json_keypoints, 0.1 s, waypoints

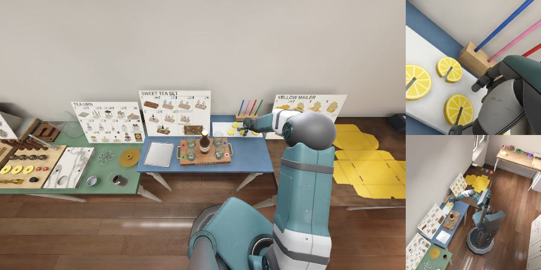R 554 386 44, 1 1 -100, 80 60 1, 43, tips 15 7 124, 15 86 126, 6 44 74. Base. Head 44 57. Camera -10 222 792, 38 38 -84, 70 -71 0
{"arm": {"points": [553.3, 384.8, 163.9, 529.3, 366.8, 43.5, 579.6, 404.3, 44.3], "thumb": [15.4, 7.2, 124.1], "index": [15.4, 86.3, 125.6], "middle": [6.0, 43.6, 74.4]}, "base": [0.0, 0.0, 0.000], "head": [0.775, 1.003]}

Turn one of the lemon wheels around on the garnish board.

{"arm": {"points": [554.2, 383.4, 148.2, 530.1, 367.2, 27.6, 580.4, 404.1, 28.8], "thumb": [15.5, 7.1, 124.0], "index": [15.4, 86.5, 124.8], "middle": [5.9, 43.6, 74.1]}, "head": [0.762, 1.003]}
